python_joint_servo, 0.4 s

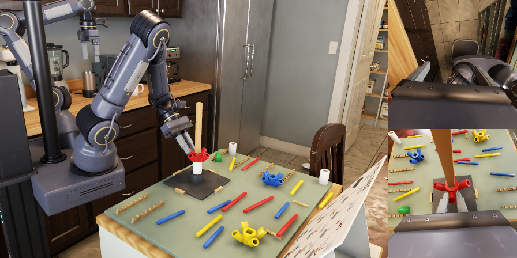R joints 2 23 14 132 -78 71 -31, 350 -317 134, 12 -66 -74, -98 -18 0, 19. L joints -33 -18 -6 99 -21 107 22, 250 251 407, 0 0 -100, 0 -100 0, 110. Torso joints 585. Base. Camera -328 -1106 580, 62 71 -33, 76 -65 2
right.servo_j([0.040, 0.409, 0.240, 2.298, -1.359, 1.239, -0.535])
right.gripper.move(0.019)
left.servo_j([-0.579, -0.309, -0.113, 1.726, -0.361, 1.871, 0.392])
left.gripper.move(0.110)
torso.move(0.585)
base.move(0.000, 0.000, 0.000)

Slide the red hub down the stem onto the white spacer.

right.servo_j([0.041, 0.409, 0.239, 2.299, -1.360, 1.237, -0.536])
right.gripper.move(0.034)
